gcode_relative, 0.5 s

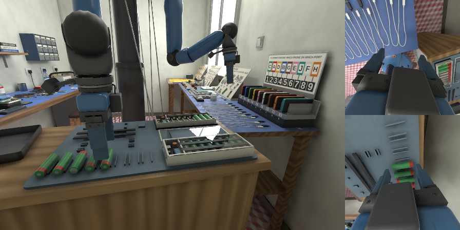R 575 -267 920, -1 0 -100, 95 -32 -1, 71. L 380 359 1007, 13 6 -99, 65 -76 4, 94. Base. Camera 926 -296 1102, -81 48 -33, 51 86 1

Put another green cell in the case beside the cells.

T1 G91 G1 X1.4 Y0.5 Z-10.8
